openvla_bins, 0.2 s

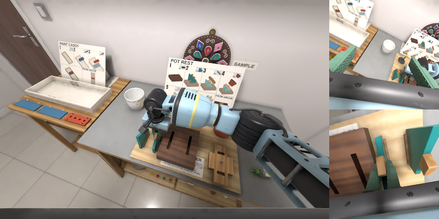R -35 123 577, -2 74 67, -95 -22 21, 12. L -359 -87 178, 13 -29 95, 99 -3 -14, 110. Base. Head 0 47. Camera 1346, 0 -68 -73

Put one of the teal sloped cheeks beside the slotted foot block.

128 125 124 128 128 128 0 128 128 128 128 128 128 255 128 128 128 128 128
